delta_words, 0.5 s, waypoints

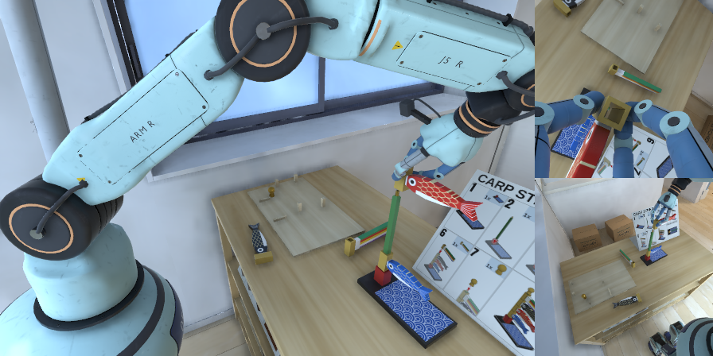R 266 276 510, -27 81 52, 89 1 46, 10, tips 0 -28 146, 5 2 146, -5 2 146. Base. Camera 606, -3 47 88, 100 7 0

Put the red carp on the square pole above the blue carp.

R left 2 down 130 away 10 tipaway 0 open 14t500525488i470483473m530483473 B500500500
